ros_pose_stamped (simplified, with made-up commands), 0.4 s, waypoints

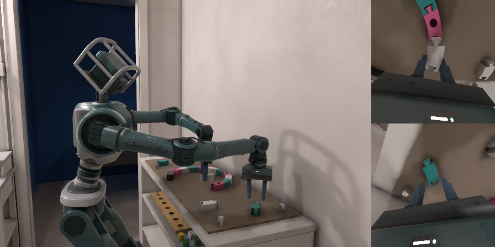R 630 -278 71, 0 0 -100, -88 47 0, 44. L 471 -45 80, 0 0 -100, -1 -100 0, 32. Base. Camera 192 -1317 512, 15 98 -14, 99 -15 0
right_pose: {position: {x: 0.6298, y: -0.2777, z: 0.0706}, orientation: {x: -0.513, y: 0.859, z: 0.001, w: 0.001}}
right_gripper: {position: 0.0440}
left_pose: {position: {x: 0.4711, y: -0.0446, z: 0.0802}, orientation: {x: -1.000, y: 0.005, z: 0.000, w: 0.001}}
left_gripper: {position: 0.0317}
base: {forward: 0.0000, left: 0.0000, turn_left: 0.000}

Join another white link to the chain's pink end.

right_pose: {position: {x: 0.6299, y: -0.2779, z: 0.0605}, orientation: {x: -0.513, y: 0.859, z: 0.001, w: 0.001}}
left_pose: {position: {x: 0.4681, y: -0.0438, z: 0.0634}, orientation: {x: -1.000, y: 0.009, z: 0.009, w: 0.000}}
left_gripper: {position: 0.0217}
